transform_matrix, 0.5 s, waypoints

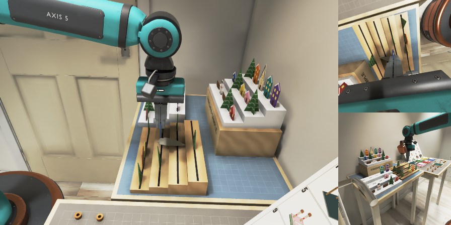R 670 208 145, 0 0 -100, -96 -29 0, 1. Camera 837 -243 475, -26 81 -53, 95 32 2
matrix: 0.294 -0.956 0.004 0.670 -0.956 -0.294 -0.002 0.208 0.003 -0.004 -1.000 0.145; gripper: 0.001

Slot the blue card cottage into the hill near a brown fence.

matrix: 0.283 -0.959 0.000 0.603 -0.959 -0.283 0.002 0.423 -0.002 0.000 -1.000 0.146; gripper: 0.000
